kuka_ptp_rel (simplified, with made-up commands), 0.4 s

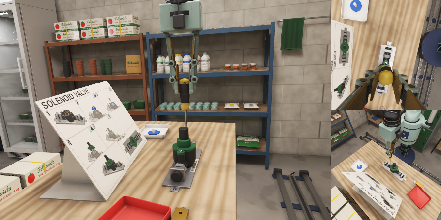R joints -18 25 112 0 43 105, 671 202 256, 0 0 -100, -100 -5 0, 32. Torso joints 162. Camera 520 949 362, 27 -93 -23, -96 -27 -6

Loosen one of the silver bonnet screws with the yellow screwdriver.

PTP_REL {A1 -0.08, A2 0.37, A3 0.15, A4 -0.40, A5 -0.50, A6 -8.21}
GRIP(22.4)
